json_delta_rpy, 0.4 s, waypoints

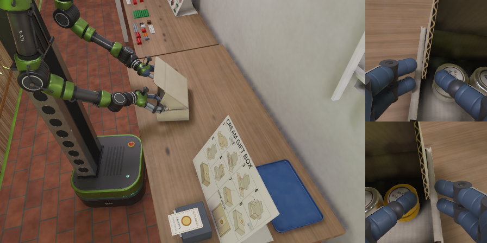R 445 -118 105, 89 -2 -46, -3 -100 -1, 19, tips 0 -18 145, 12 17 147, -12 18 147. L 449 109 107, 88 -1 -47, 0 -100 2, 19, tips 0 18 145, 12 -18 146, -12 -18 147. Base. Camera 549 -1087 1052, -1 67 -74, 100 -4 -4

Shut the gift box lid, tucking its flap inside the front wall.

{"right": {"position": {"x": -10.0, "y": 0.2, "z": 6.8}, "grip": 0.19, "thumb": {"thumb_x": 0.0, "thumb_y": -2.6, "thumb_z": -0.1}, "index": {"index_x": 0.0, "index_y": 2.8, "index_z": 0.0}, "middle": {"middle_x": 0.0, "middle_y": 2.2, "middle_z": -0.5}}, "left": {"position": {"x": -10.9, "y": -0.5, "z": 6.6}, "rotation": {"roll": -0.4, "pitch": 0.4, "yaw": 0.5}, "grip": 0.19, "thumb": {"thumb_x": 0.0, "thumb_y": 2.9, "thumb_z": -0.1}, "index": {"index_x": 0.0, "index_y": -1.5, "index_z": 0.0}, "middle": {"middle_x": 0.0, "middle_y": -1.9, "middle_z": -0.7}}, "base": {"forward": 0.1, "left": -0.2, "turn_left": 0.0}}
